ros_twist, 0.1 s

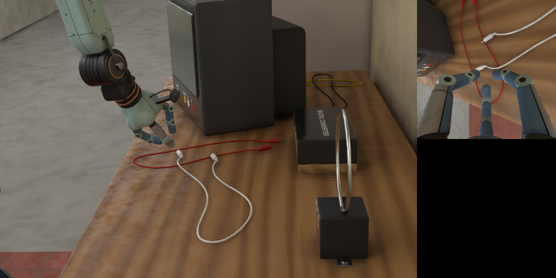R 414 183 76, 38 48 -79, -45 -65 -61, 26, tips 0 -22 146, 18 10 146, -18 10 146. Base. Camera 649 -1134 569, -10 93 -35, 99 8 -6

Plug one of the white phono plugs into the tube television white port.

twist: {linear: {x: 0.056, y: 0.030, z: -0.028}, angular: {x: 0.12, y: -0.13, z: 0.72}}
gripper: {position: 0.028}
thumb: {thumb_x: 0.000, thumb_y: 0.000, thumb_z: 0.000}
index: {index_x: 0.000, index_y: 0.000, index_z: 0.000}
middle: {middle_x: 0.000, middle_y: 0.000, middle_z: 0.000}
cmd_vel: {linear: {x: 0.000, y: 0.000}, angular: {z: 0.00}}
